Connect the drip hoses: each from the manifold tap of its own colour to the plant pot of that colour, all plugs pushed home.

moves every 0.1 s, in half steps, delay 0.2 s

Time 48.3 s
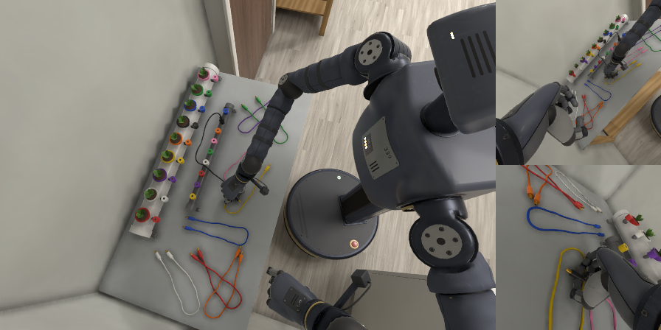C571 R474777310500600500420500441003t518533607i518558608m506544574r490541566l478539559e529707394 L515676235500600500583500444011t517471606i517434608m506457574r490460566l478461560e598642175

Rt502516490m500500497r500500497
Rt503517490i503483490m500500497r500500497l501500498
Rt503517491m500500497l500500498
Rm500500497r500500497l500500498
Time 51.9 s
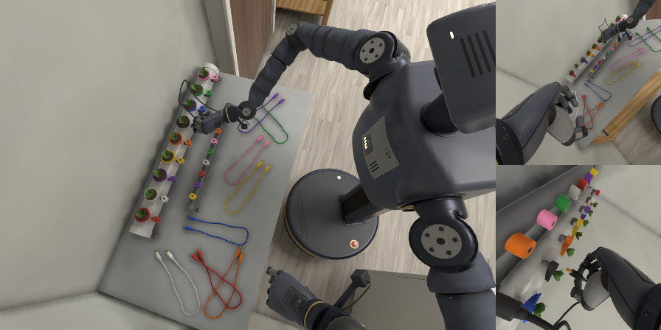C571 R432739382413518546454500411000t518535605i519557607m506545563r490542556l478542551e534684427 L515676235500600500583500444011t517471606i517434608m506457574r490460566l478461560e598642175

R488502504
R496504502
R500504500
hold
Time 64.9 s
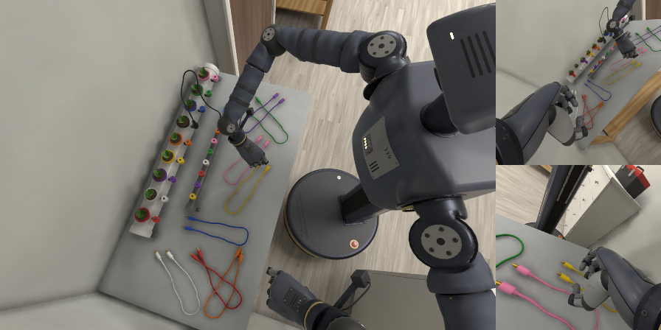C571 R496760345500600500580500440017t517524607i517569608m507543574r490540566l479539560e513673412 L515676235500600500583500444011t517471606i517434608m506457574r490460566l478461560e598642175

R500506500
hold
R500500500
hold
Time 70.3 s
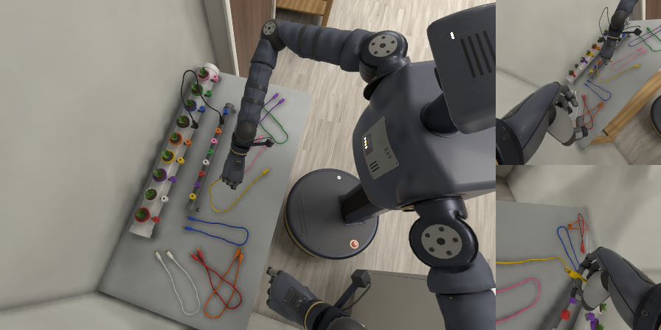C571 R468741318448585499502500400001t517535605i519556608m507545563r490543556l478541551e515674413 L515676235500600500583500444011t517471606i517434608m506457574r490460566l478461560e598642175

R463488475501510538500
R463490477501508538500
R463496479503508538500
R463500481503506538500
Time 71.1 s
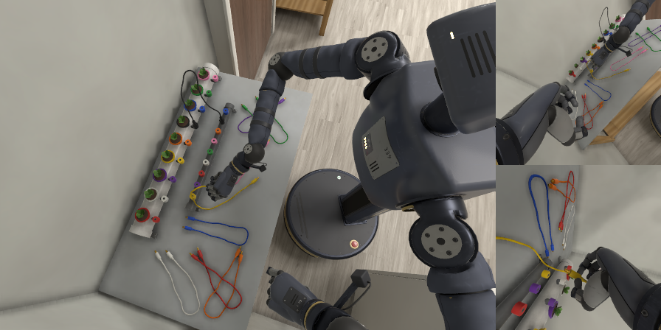C571 R451736309412547510489500401001t517535605i519556608m507545563r490543556l478541551e522697401 L515676235500600500583500444011t517471606i517434608m506457574r490460566l478461560e598642175

R470534493505500536500e531548463
R468548499503500530500e530544459
R456548504503500518500
R446538506
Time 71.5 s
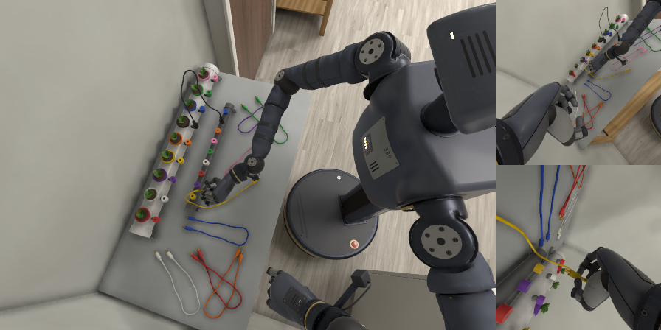C571 R444741307403522513487500401001t517535605i519556608m507545563r490543556l478541551e528707392 L515676235500600500583500444011t517471606i517434608m506457574r490460566l478461560e598642175

R442522508
R448510506
R460502506
R474502505
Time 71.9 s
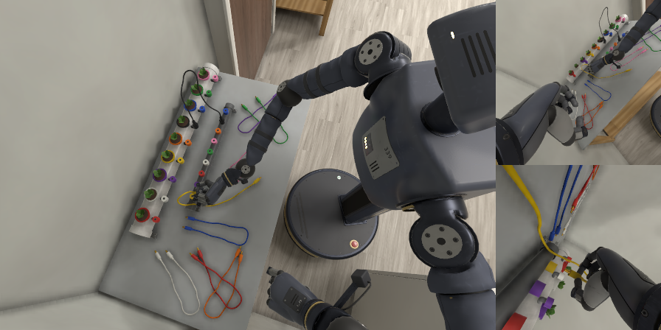C571 R433749308402517513487500401001t517535605i519556608m507545563r490543556l478541551e526707385 L515676235500600500583500444011t517471606i517434608m506457574r490460566l478461560e598642175

R488502502
R496504500
R500504500
R500504500
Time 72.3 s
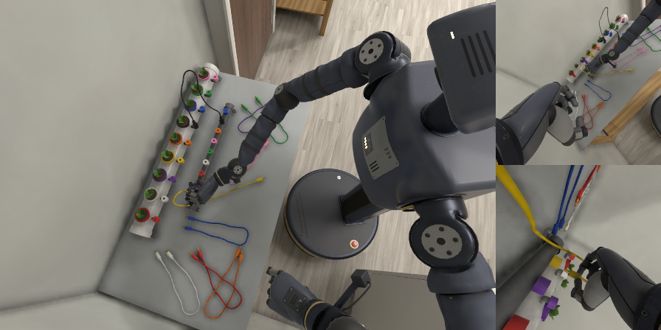C571 R428749309402517513487500401001t517535605i519556608m507545563r490543556l478541551e525706383 L515676235500600500583500444011t517471606i517434608m506457574r490460566l478461560e598642175

hold
hold
hold
R504506496
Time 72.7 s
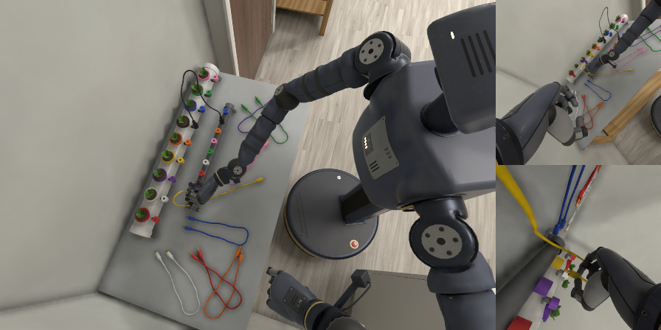C571 R428750309402517513487500401001t517535605i519556608m507545563r490543556l478541551e525707383 L515676235500600500583500444011t517471606i517434608m506457574r490460566l478461560e598642175

R506510492
R504512494
R502510498
R502506500
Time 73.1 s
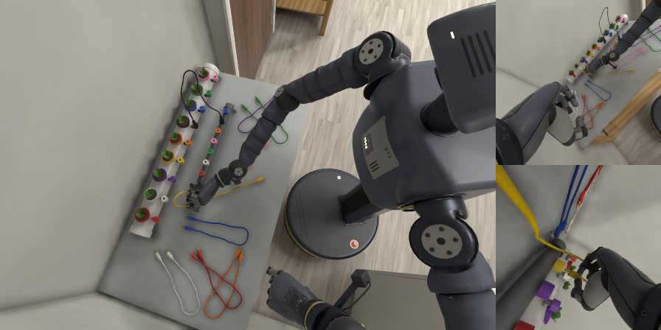C571 R429751308402517513487500401001t517535605i519556608m507545563r490543556l478541551e525707381 L515676235500600500583500444011t517471606i517434608m506457574r490460566l478461560e598642175

R504504500
R504504502
R504506504
R504506504
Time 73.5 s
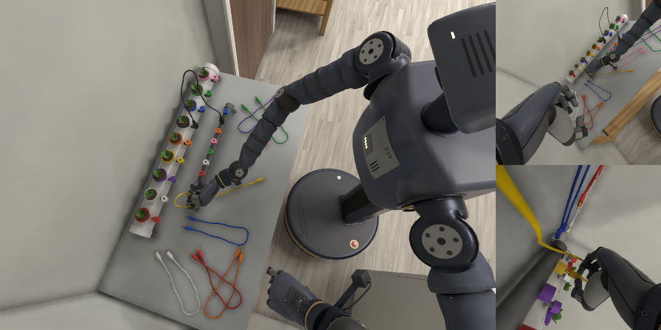C571 R429752307402517513487500401001t517535605i519556608m507545563r490543556l478541551e525707381 L515676235500600500583500444011t517471606i517434608m506457574r490460566l478461560e598642175

R506506502
R504508504
R504508506
R504510506
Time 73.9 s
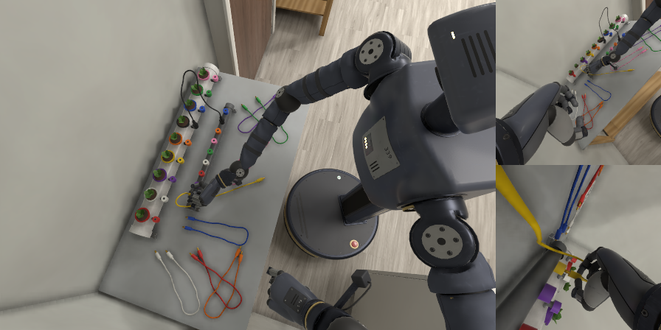C571 R430752307402517513487500401001t516535606i518556608m507545563r490543556l478541551e525708381 L515676235500600500583500444011t517471606i517434608m506457574r490460566l478461560e598642175

R504512504
hold
R502514504
hold
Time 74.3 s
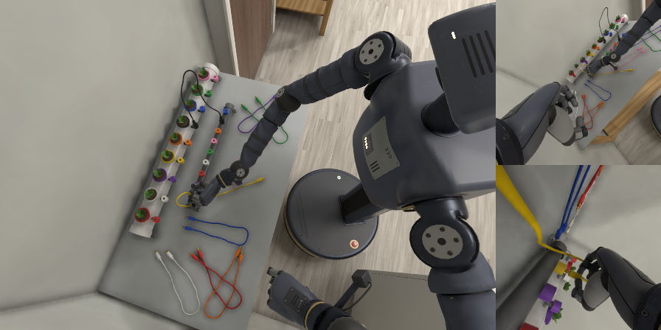C571 R430752308402517513487500401001t516535605i518556608m507545563r490543556l478541551e526708381 L515676235500600500583500444011t517471606i517434608m506457574r490460566l478461560e598642175

hold
R502504506
R502494504
R498490502
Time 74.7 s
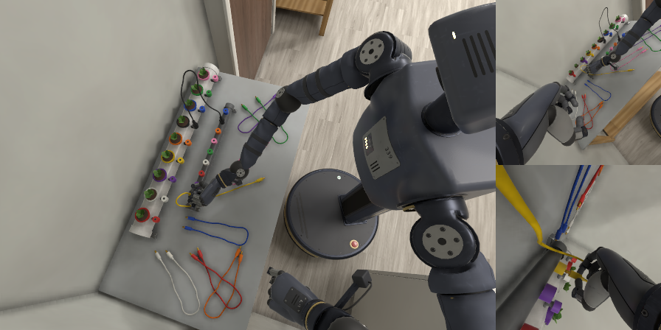C571 R430752308402517513487500401001t517535605i518556608m507545563r490543556l478541551e526708382 L515676235500600500583500444011t517471606i517434608m506457574r490460566l478461560e598642175

R494488498
R494490498
R498494498
hold
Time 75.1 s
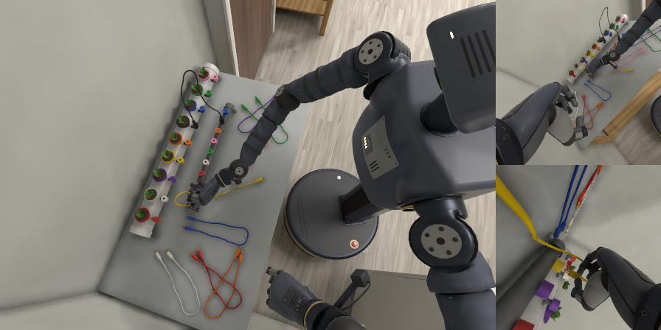C571 R429750308402517513487500401001t517535606i519556608m507545563r490543556l478541551e525707382 L515676235500600500583500444011t517471606i517434608m506457574r490460566l478461560e598642175

hold
hold
R500504500
R502508498
R502510498
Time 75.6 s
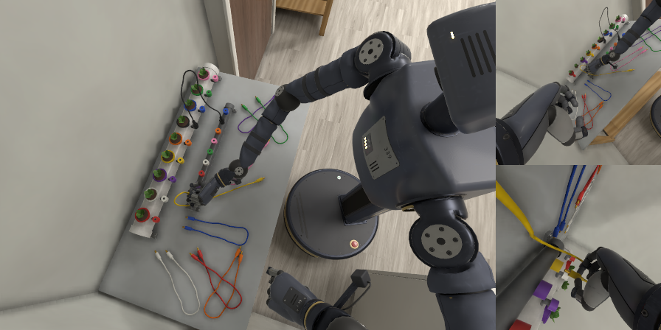C571 R429750308402517513487500401001t517535606i519556608m507545563r490543556l478541551e525707382 L515676235500600500583500444011t517471606i517434608m506457574r490460566l478461560e598642175

R500510500
R502506500
R504504498
R504504502
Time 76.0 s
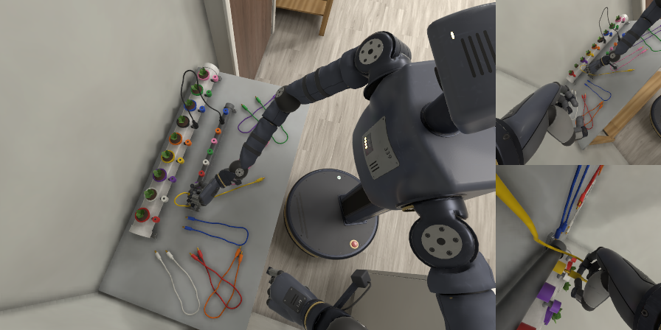C571 R429752307402517513487500401001t517535606i519556608m507545563r490543556l478541551e525708381 L515676235500600500583500444011t517471606i517434608m506457574r490460566l478461560e598642175

R504504504
R504504502
R506506500
R506506502
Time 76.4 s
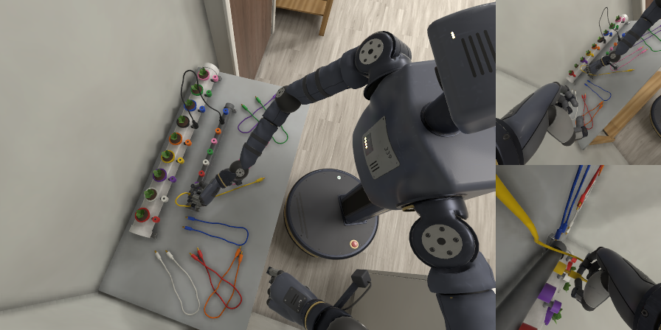C571 R430752307402517513487500401001t517535606i518556608m507545563r490543556l478541551e526708381 L515676235500600500583500444011t517471606i517434608m506457574r490460566l478461560e598642175

R504508506
R504510506
R504512504
hold
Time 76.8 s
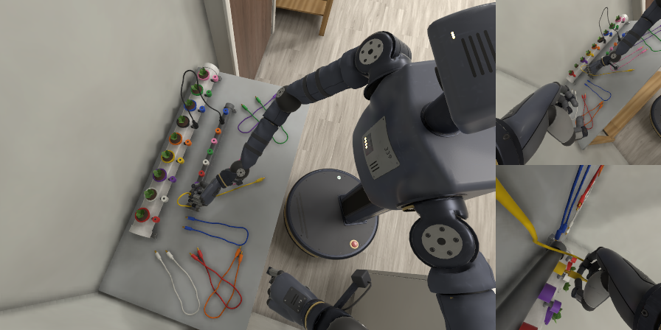C571 R430752308402517513487500401001t517535606i518556608m507545563r490543556l478541551e526708382 L515676235500600500583500444011t517471606i517434608m506457574r490460566l478461560e598642175

R502512504
hold
hold
Rt505518490l500501500
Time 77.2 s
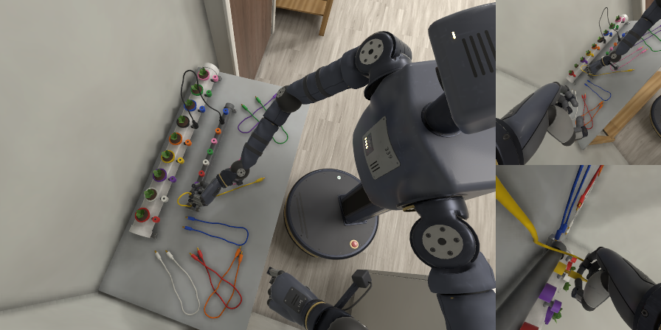C571 R430752308402517513487500401001t516535605i518557608m507545563r490543556l478541551e526708382 L515676235500600500583500444011t517471606i517434608m506457574r490460566l478461560e598642175

hold
hold
R502504504
R502494502
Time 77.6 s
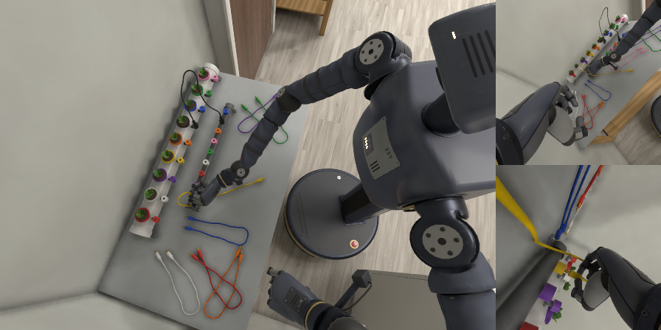C571 R430752308402517513487500401001t517535606i518556608m507545563r490543556l478542551e526708382 L515676235500600500583500444011t517471606i517434608m506457574r490460566l478461560e598642175

R498490500
R492488496
R492490496
hold
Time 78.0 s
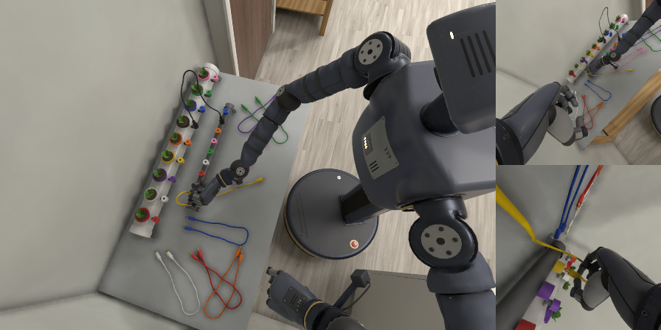C571 R430751308402517513487500401001t519535606i519556608m507545563r490543556l478542551e526708382 L515676235500600500583500444011t517471606i517434608m506457574r490460566l478461560e598642175

R500498500
R500498500
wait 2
R496504502
R492508502
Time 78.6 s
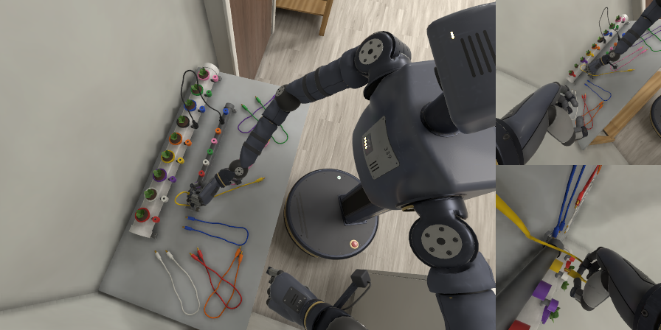C571 R429750307402517513487500401001t519535606i519556608m507545563r490543556l478542551e526707382 L515676235500600500583500444011t517471606i517434608m506457574r490460566l478461560e598642175

R492510502
R498508500
R502506500
R504504500
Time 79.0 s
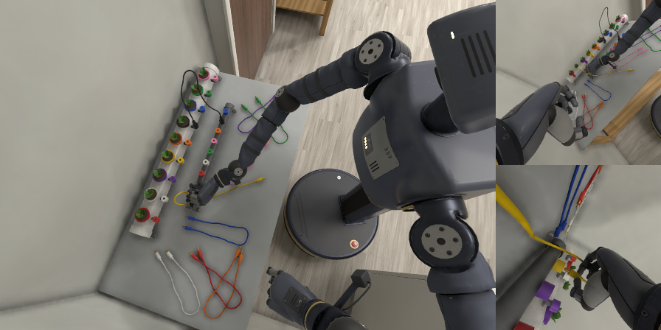C571 R428751308402517513487500401001t519535606i519556608m507545563r490543556l478542551e525707381 L515676235500600500583500444011t517471606i517434608m506457574r490460566l478461560e598642175

R504502502
R504502504
R502502502
R504504500
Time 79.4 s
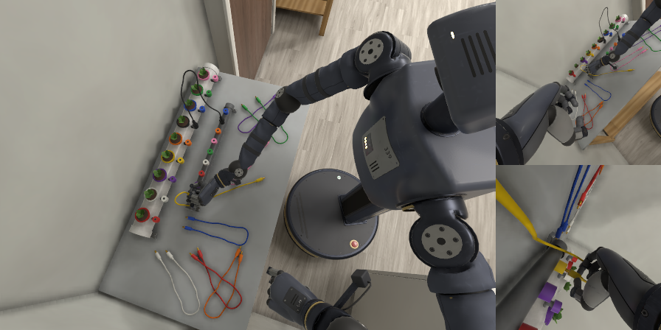C571 R429752308402517513487500401001t519535606i519556608m507545563r490543556l478542551e526708381 L515676235500600500583500444011t517471606i517434608m506457574r490460566l478461560e598642175

R504504500
R504504504
R502506502
R502508500
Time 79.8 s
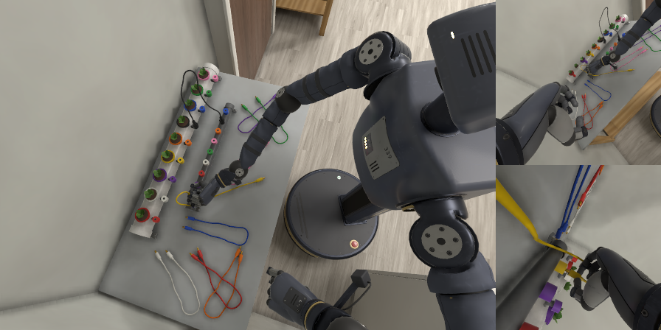C571 R429752308402517513487500401001t519535606i518556608m507545563r490543556l478542551e526708381 L515676235500600500583500444011t517471606i517434608m506457574r490460566l478461560e598642175

R502508498t501518490i504481487
R502508500
hold
hold
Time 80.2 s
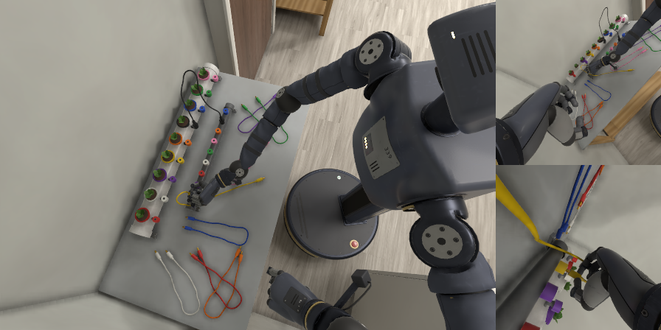C571 R429752308402517513487500401001t518535606i519556608m507545563r490543556l478542551e526708381 L515676235500600500583500444011t517471606i517434608m506457574r490460566l478461560e598642175

R506510504
R510512506
R508514504
R500514502
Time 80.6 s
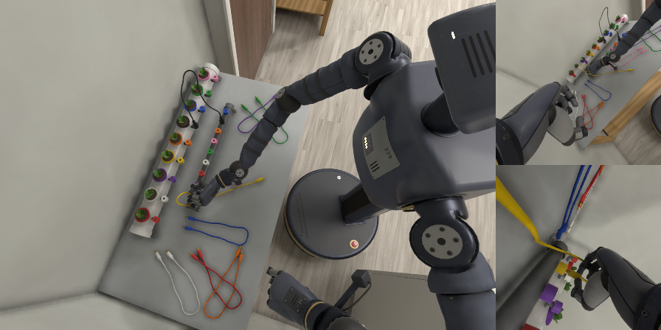C571 R430753308402517513487500401001t517535606i519557609m507545563r490543556l478542551e526708381 L515676235500600500583500444011t517471606i517434608m506457574r490460566l478461560e598642175

R500514502
hold
R504514506
hold
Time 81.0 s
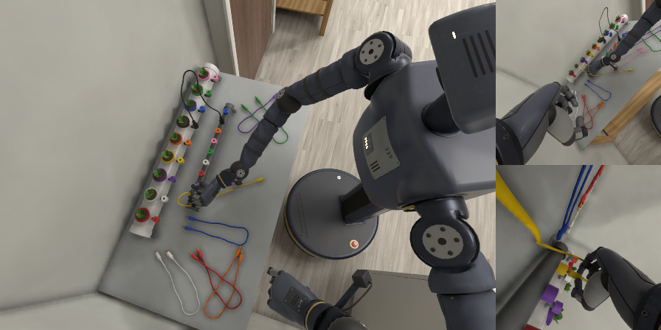C571 R430753307402517513487500401001t517535606i519557609m507545563r490543556l478542551e526708380 L515676235500600500583500444011t517471606i517434608m506457574r490460566l478461560e598642175

hold
R502510504
hold
hold
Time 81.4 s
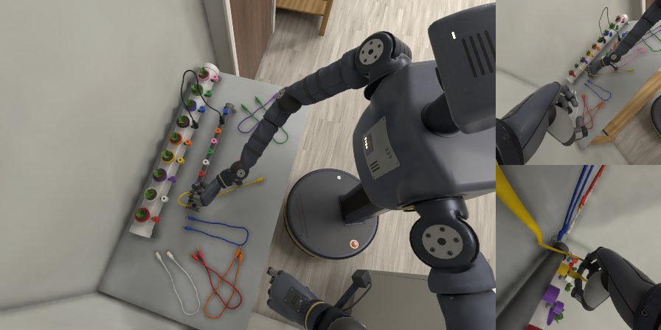C571 R430753308402517513487500401001t517535606i519557609m507545563r490543556l478542551e526708381 L515676235500600500583500444011t517471606i517434608m506457574r490460566l478461560e598642175

R502506504t502510496i502489494
R502502504t501500500i500499500
R502500504t500499500i500501500
R500496504t499497500i500502499
R498488502t499496500i500503499
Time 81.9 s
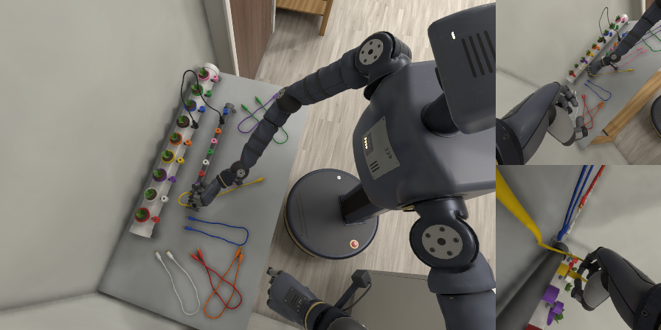C571 R430753308402517513487500401002t517534606i518558610m507545563r490543556l478542551e526708381 L515676235500600500583500444011t517471606i517434608m506457574r490460566l478461560e598642175

R496480500
R498482500t500498500i500502500
Rt501501500i500503500m500499505r500499502l500499501
Ri500502499m500499506r500498506l501498505
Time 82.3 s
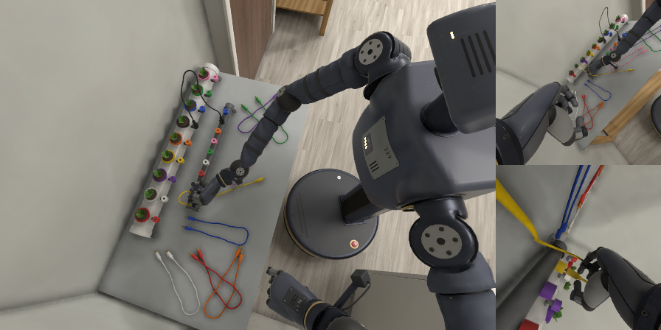C571 R430751308402517513487500401008t516530606i518561609m507545563r490543556l478542551e526708383 L515676235500600500583500444011t517471606i517434608m506457574r490460566l478461560e598642175

Rt501504500i501494499m499499511r500497510l501497509
Rt500505500i500494499
Ri500495500
Ri500495500m500500501
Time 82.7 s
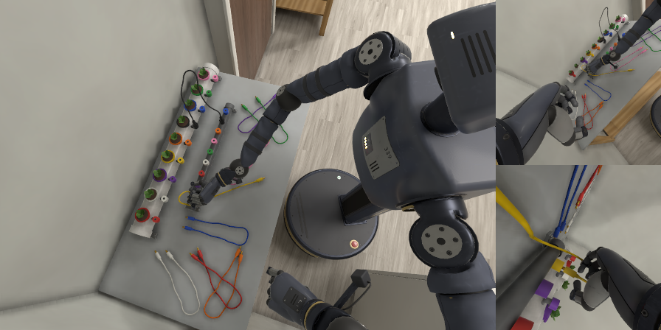C571 R430750308402517513487500401004t517533606i519560608m506544572r490540563l479539557e526708383 L515676235500600500583500444011t517471606i517434608m506457574r490460566l478461560e598642175

hold
Rt500502500i501495500
Rt501502498i501496497
Rt501510494i502489493m500500498r500501498l500501498
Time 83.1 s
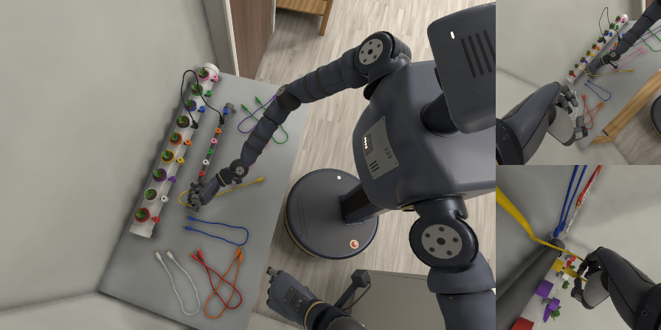C571 R430750308402517513487500401000t517536607i519555609m506543574r490540566l479539560e526708383 L515676235500600500583500444011t517471606i517434608m506457574r490460566l478461560e598642175

Rt503517489i504483488m500500497r500500497l501500497
Rt503518489i503482488m500500497r500500497l501500497
R500504500m500500497r500500497l501501497
R500510502m500500497r500500497l501500497
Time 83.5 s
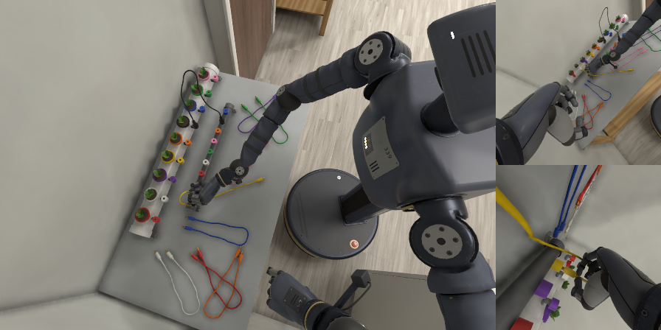C571 R430750308402517513487500401000t518537605i520553607m506543572r490540564l479539557e526708383 L515676235500600500583500444011t517471606i517434608m506457574r490460566l478461560e598642175

R500516504t503518489m500500497r500500497l500500498
R500518504m500500497r500500497l500500498
hold
Rm500500497r500501497l500501498
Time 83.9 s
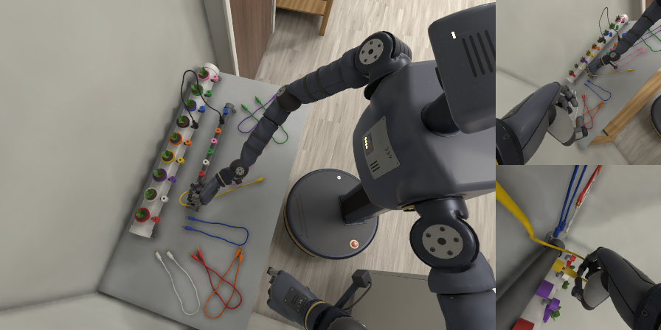C571 R430751308402517513487500401000t517537605i519553607m506544568r490540560l479539554e526708382 L516676235500600500583500444011t517471606i517434608m506457574r490460566l478461560e598642175

hold
hold
Rm500501498r499501499l500501499
hold
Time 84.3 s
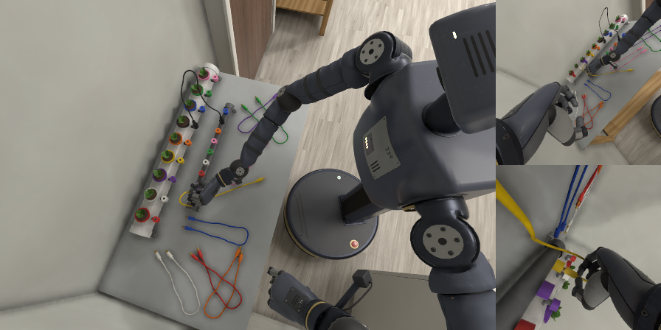C571 R430751308402517513487499401000t517537605i519553607m506544565r490541557l479540552e526708382 L516676235500600500583500444011t517471606i517434608m506457574r490460566l478461560e598642175

R502516504
R502520504m500501499r500502499l500501499
R504526506
R506532506
R506536508
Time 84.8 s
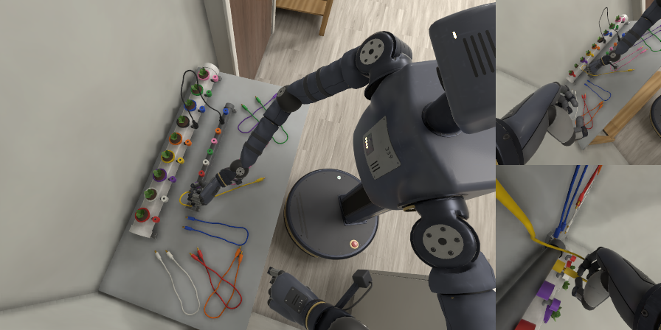C571 R430751308402517513487499401000t516537605i519553607m506545563r490543556l478542551e526708382 L516676235500600500583500444011t517471606i517434608m506457574r490460566l478461560e598642175

R502538508
R500538508
hold
R504530510t504518489i504482487
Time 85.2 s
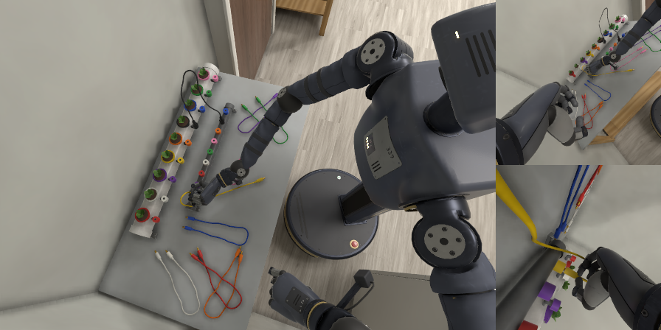C571 R430752308402516513487499401000t516538605i519553608m506545563r490543556l478542551e526708380 L516676235500600500583500444011t517471606i517434608m506457574r490460566l478461560e598642175

hold
hold
hold
hold
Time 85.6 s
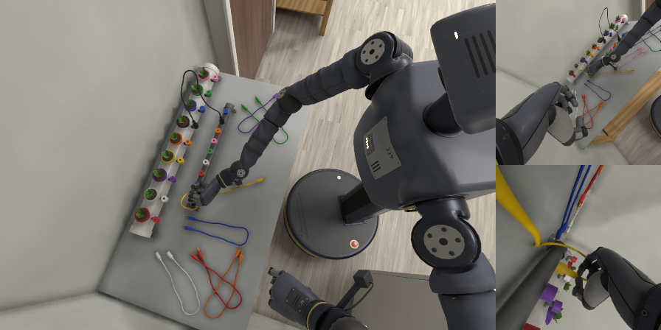C571 R430752308402516513487499401000t516538606i519553608m506545563r490543556l478542551e526708380 L516676235500600500583500444011t517471606i517434608m506457574r490460566l478461560e598642175

R502514506
R502500500e498498510
R500498500t503512492i503487491m500500502r500499502l501499502
Rt502502498i501499497m500498507r500499504l501499503
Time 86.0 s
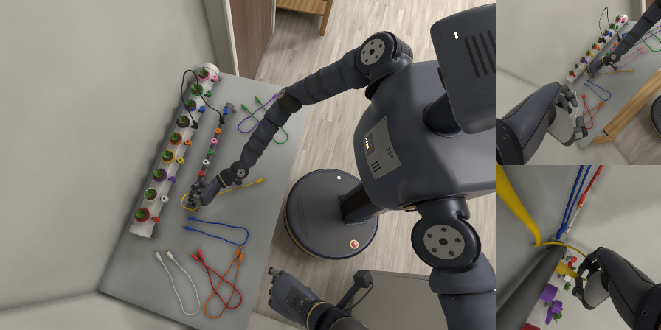C571 R430752308402517513487499401000t516538606i519553608m506545563r490543556l478542551e526708381 L516676235500600500583500444011t517471606i517434608m506457574r490460566l478461560e598642175

Rt501495500i499508499m500499506r500496507l501498507
Rt501494501i499509500m500499508r500498507l500499504
Rt500493502i498508500m500500506r500499505
Rt500497501i499503500m500499504r500501503l500500502
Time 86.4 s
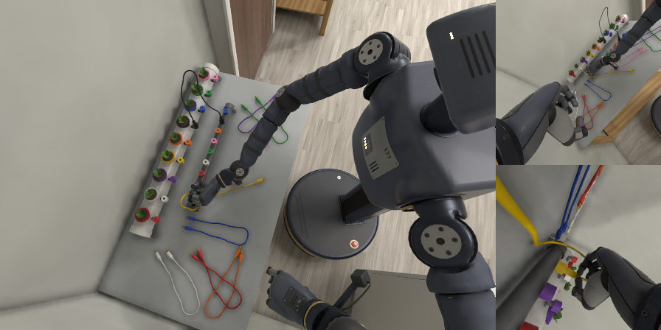C571 R430752308402517513487500401000t517536605i519558607m506544569r490540561l479540556e526708382 L515676235500600500583500444011t517471606i517434608m506457574r490460566l478461560e598642175

Rm500500502r500500502
R504496500i500499500
R522488497
R540476494500500498500l500499501
